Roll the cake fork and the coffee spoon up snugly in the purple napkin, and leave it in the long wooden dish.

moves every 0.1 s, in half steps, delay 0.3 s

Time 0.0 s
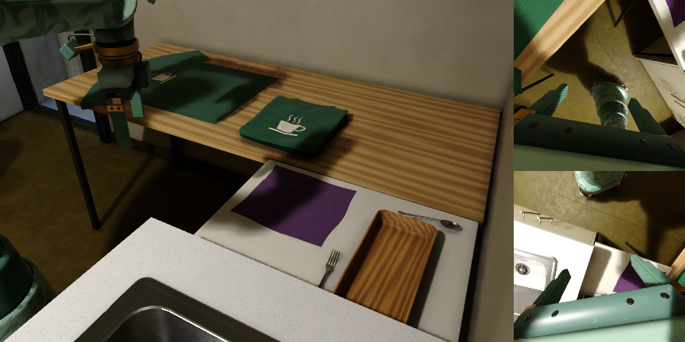C534 R444590414500600500494500600110e401530355 L414590512501600500515500401110e359548558

hold
R500506500 L500506500
R500520500e503514501 L500520500e500496504
R500538500e506528500 L500536500e503500507
R500550500e507540497 L500548500e503516507
R500552500e509544496 L502552499e503526507
R498550501e509544496 L500552500e505530507
R497542499e508540494 L497542499e503528507
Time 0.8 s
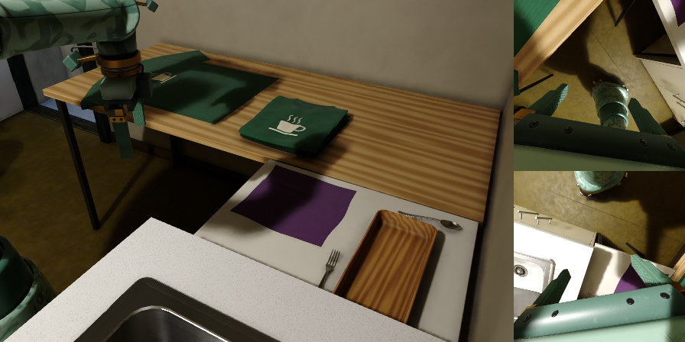C534 R444596414500600500494500600110e402533355 L414596512501600500515500401110e359548559

R499530498e506534493 L496528500e503524507
R497512499 L497512499e500506504
hold
L497496499
hold
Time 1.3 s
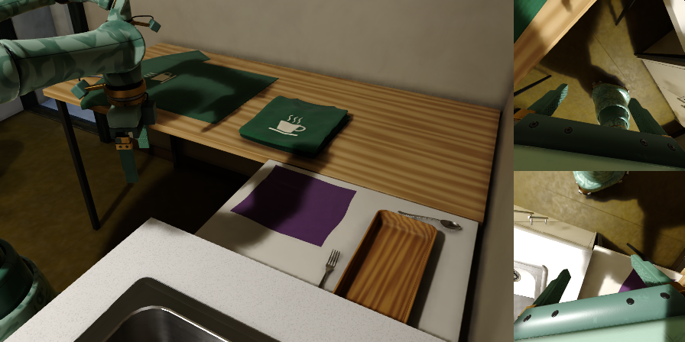C534 R444608414500600500494500600110e404544353 L414608512501600500515500401110e360555561

hold
hold
hold
B502501499
B503502497
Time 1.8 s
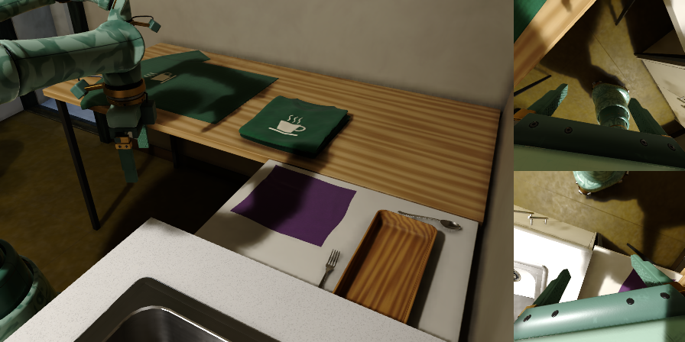C534 R444607414500600500494500600110e404545353 L414607512501600500515500401110e360555561

B505503495
B506504494
B507504494
B508505492
B510506491
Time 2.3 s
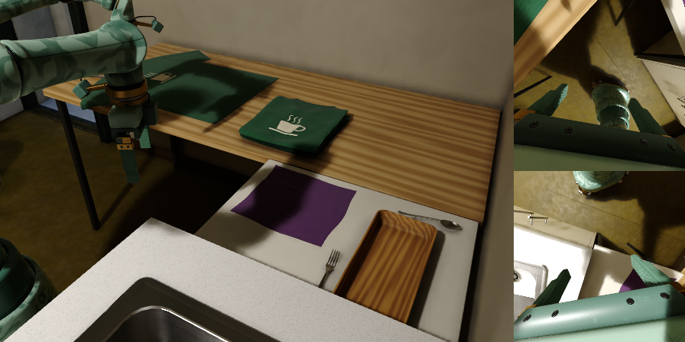C534 R445607414500600500495500600110e405545353 L416607512501600500514500401110e362555562

B511507490
B512507489
B513508487
B515509486
B516510485
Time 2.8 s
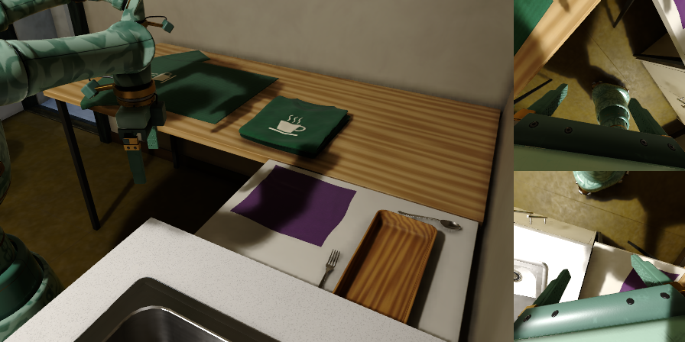C534 R449607413500600500499500600110e407545354 L423607512501600500510500401110e370555563

B517511484
B518511483
B519511482
B520512482
B521513481
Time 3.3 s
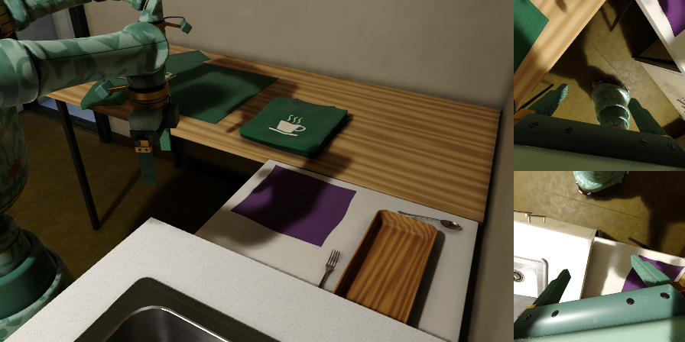C534 R455607412500600500504500600110e410545355 L435607512501600500505500400110e384555566

B522513480
B522513479
B523514478
B524514477
B525515477
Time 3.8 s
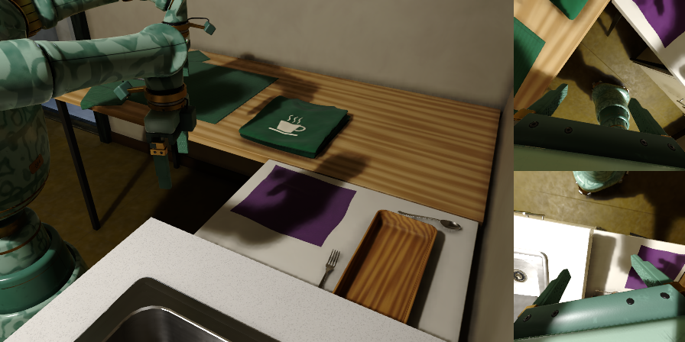C534 R463607409500600500512500599110e414545356 L451607511501600500498500400110e403555568

B525515477
B525515477
B526515476
B527516475
B527516475
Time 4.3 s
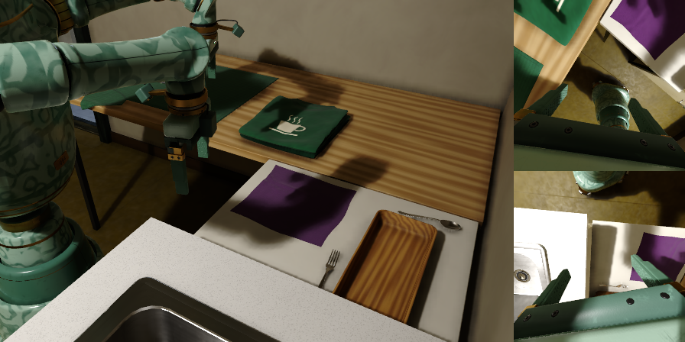C534 R472607405500600500520500598110e418545356 L469607508501600500489500401110e426555569

B526516476
B526516475
B527516475
B527516475
B527516475
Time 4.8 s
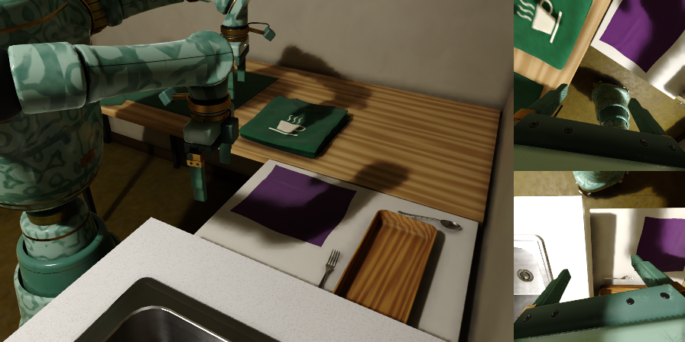C534 R482608400500600500529500596110e424545357 L488607503501600500480500402110e451555568

B527516475
B526516476
B526515476
B526515476
B525515477
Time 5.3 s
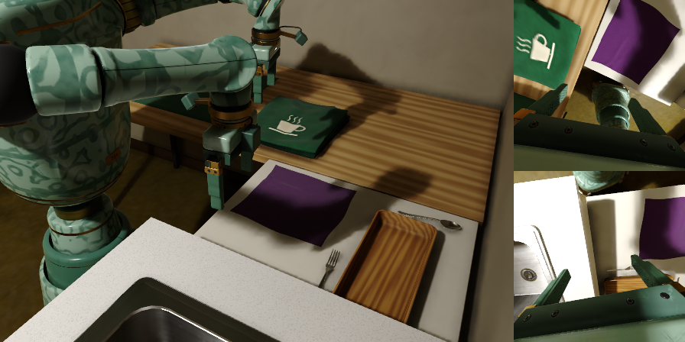C534 R491607394500600500538500592110e429545356 L507607496501600500471500404110e477555564

B524515477
B524514478
B523514478
B522514479
B522513480
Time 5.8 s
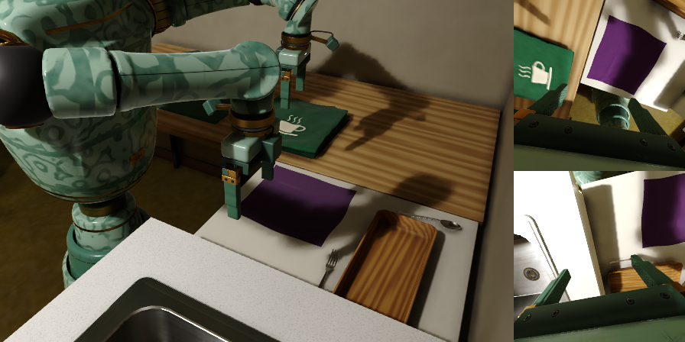C534 R499607388500600500546500589110e434545356 L524607488501600500462500407110e500555558

B521512481
B520512481
B519512482
B518511483
B517510485
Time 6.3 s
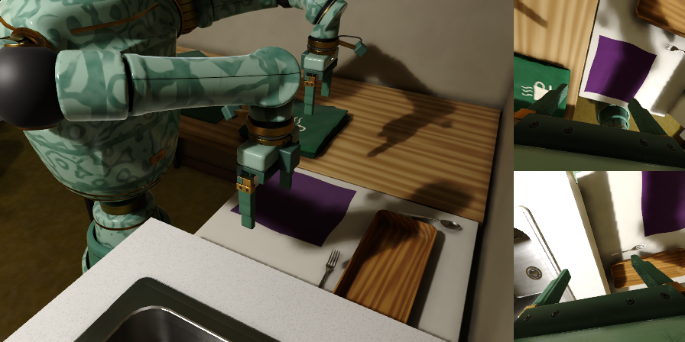C534 R505607383500600500552500585110e439545355 L537607480501600500456500410110e520555551

B516510485
B515509486
B514508487
B512507489
B511507490
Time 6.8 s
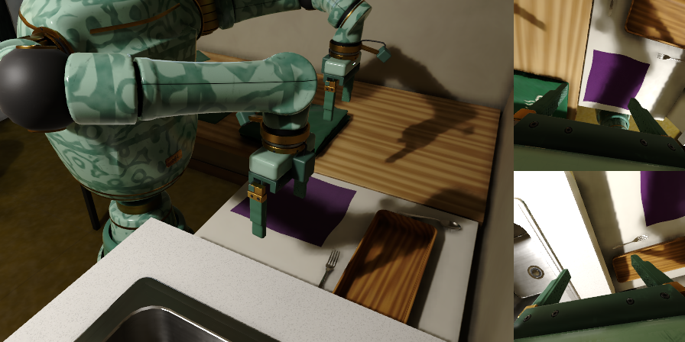C534 R511608377500600500558500582110e442545354 L549607472501600500450500414110e536555545

B510506491
B508505492
B507504493
B506504494
B504503496
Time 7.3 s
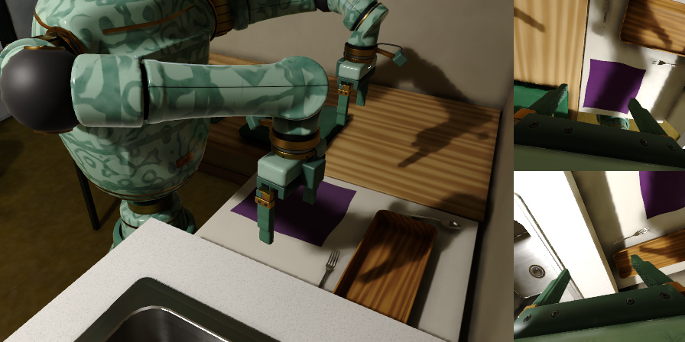C534 R514607373500600500561500579110e444545353 L556607467501600500446500416110e546555540

B503502498
B502501499
hold
hold
hold
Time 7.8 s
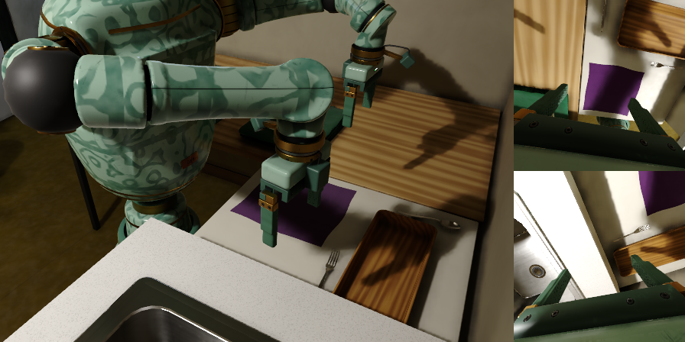C534 R515607372500600500562500578110e445545353 L558607465501600500445500416110e550555538

R507512512500516500460 L515512494498498494460
R518524521501534497460 L533526486493498490460
R524534527501544497460 L546534481490498487460
R525534528501550497460 L551538481489496483460
R524534531501552497460 L549538482489496483462
R523534529500552496490 L548538480489496483500
